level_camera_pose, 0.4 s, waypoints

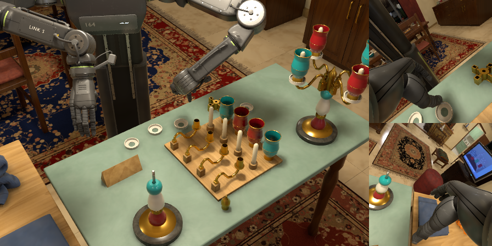R -250 722 818, 0 100 0, 9 0 -100, 81, tips 13 -10 103, 18 89 104, 3 90 105, -11 90 102, -24 88 86. L 2 948 1212, 18 96 19, 43 10 -90, 23, tips 13 -15 104, 13 -64 105, 5 -37 62, -8 -34 56, -17 -33 50. Base. Camera 1090, 0 67 74, 100 1 0
R437680455500600500509500400081t500500500i500500500m500500500r500500500l500500500 L500737553518596519543510410023t500500500i500500500m500500500r500500500l500500500 B500500500

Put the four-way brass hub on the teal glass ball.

L529751575521598499491501400023r499500500
